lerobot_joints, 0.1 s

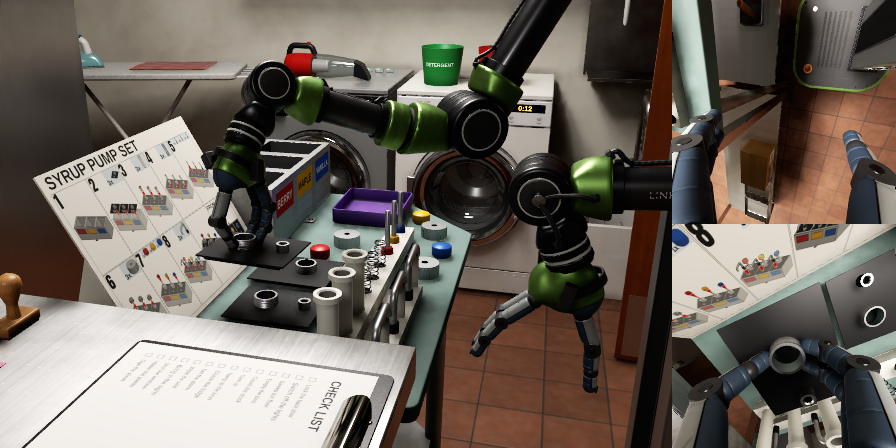R joints -27 24 84 25 -77 142, 580 83 929, 0 1 -100, -41 -91 -1, 29, tips 0 -22 143, 12 25 146, -12 24 146. L joints -4 -53 138 1 -110 2, 130 219 846, 25 0 -97, -97 3 -25, 126, tips 0 75 145, 12 -74 147, -12 -74 147. Torso joints 661. Base. Camera 181 1076 1340, 23 -91 -34, -97 -24 -1
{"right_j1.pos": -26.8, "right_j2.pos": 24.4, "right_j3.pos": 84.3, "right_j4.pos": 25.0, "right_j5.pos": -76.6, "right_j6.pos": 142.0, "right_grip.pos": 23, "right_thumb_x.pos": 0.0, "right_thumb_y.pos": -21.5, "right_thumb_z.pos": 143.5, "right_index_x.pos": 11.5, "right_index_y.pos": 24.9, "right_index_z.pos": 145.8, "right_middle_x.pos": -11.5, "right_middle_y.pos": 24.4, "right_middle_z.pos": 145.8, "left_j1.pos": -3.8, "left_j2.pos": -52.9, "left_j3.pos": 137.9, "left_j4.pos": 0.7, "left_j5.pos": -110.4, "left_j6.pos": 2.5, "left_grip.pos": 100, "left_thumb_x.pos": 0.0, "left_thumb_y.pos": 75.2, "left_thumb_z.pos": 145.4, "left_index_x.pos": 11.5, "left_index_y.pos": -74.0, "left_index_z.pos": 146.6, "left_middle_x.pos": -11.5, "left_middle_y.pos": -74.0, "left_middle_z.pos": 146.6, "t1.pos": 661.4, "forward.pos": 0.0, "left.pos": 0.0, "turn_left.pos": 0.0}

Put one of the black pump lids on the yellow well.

{"right_j1.pos": -19.3, "right_j2.pos": 21.7, "right_j3.pos": 92.7, "right_j4.pos": 27.5, "right_j5.pos": -84.5, "right_j6.pos": 138.9, "right_grip.pos": 11, "right_thumb_x.pos": 0.0, "right_thumb_y.pos": 8.5, "right_thumb_z.pos": 128.5, "right_index_x.pos": 11.5, "right_index_y.pos": -4.2, "right_index_z.pos": 134.7, "right_middle_x.pos": -11.5, "right_middle_y.pos": -3.6, "right_middle_z.pos": 134.8, "left_j1.pos": -4.0, "left_j2.pos": -52.9, "left_j3.pos": 137.9, "left_j4.pos": 0.8, "left_j5.pos": -110.4, "left_j6.pos": 2.7, "left_grip.pos": 100, "left_thumb_x.pos": 0.0, "left_thumb_y.pos": 75.2, "left_thumb_z.pos": 145.4, "left_index_x.pos": 11.5, "left_index_y.pos": -74.1, "left_index_z.pos": 146.5, "left_middle_x.pos": -11.5, "left_middle_y.pos": -74.1, "left_middle_z.pos": 146.5, "t1.pos": 661.4, "forward.pos": 0.0, "left.pos": 0.1, "turn_left.pos": 0.0}
